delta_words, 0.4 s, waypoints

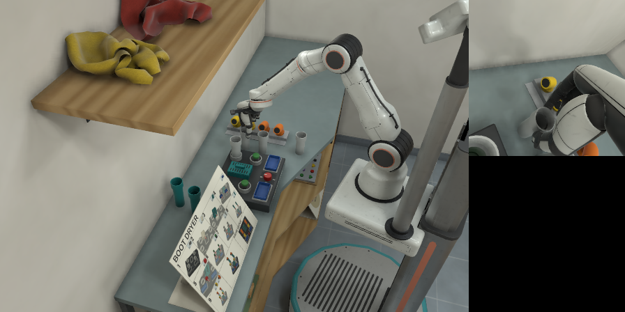R 28 1177 1468, 0 100 0, -28 0 96, 27, tips 21 33 177, 21 100 178, 9 62 106, -14 57 94, -30 55 84. Base. Camera 1283, -1 67 74, 100 2 0

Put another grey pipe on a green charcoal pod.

R right 0 tipaway 0 close 18t501517496i502482496m500499494r500500496l501501495 B500500500
